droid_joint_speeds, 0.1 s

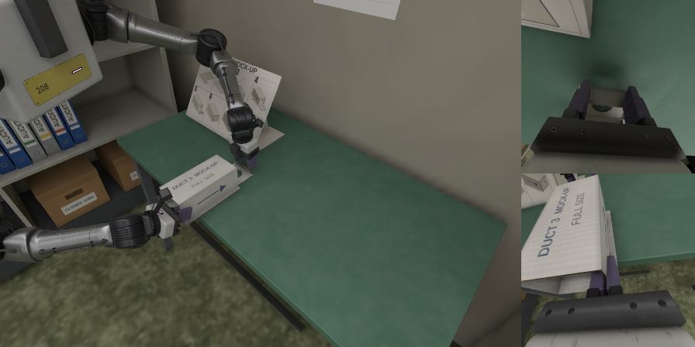R joints 7 25 -22 100 78 -48 123, 487 -116 39, 41 83 -38, 90 -44 0, 2. L joints 74 28 -100 81 72 -73 -58, 571 166 38, 5 9 -99, 90 -44 0, 52. Torso joints 352. Base. Camera 862 -593 704, -22 71 -67, 95 30 1

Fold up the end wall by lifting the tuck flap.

[0.01, 0.00, 0.00, -0.01, 0.01, 0.00, -0.01, 1.00, -0.10, 0.00, 0.09, -0.32, 0.24, 0.11, -0.42, 0.45, 0.001, 0.000, 0.000, 0.00]
